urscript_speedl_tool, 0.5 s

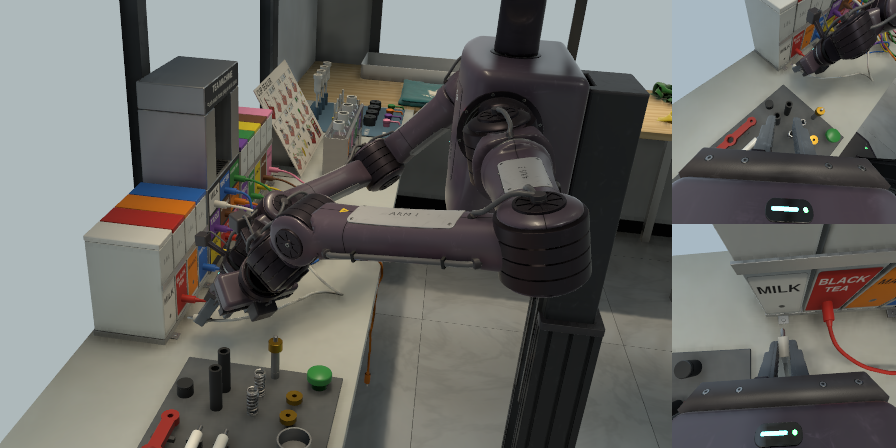R -222 792 1192, -52 85 7, 13 0 99, 14. L -123 606 940, -34 74 57, 85 -1 52, 24. Base. Camera 1620, 2 44 90, 100 -5 0

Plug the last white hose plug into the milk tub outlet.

speedl(in_tool([0.004, 0.002, 0.010, -0.02, -0.01, 0.03]), a=5) # right
rq_move(254) # right
speedl(in_tool([0.000, 0.000, 0.000, 0.00, 0.00, 0.00]), a=5) # left
rq_move(199) # left
set_base([0.000, 0.000, 0.000])
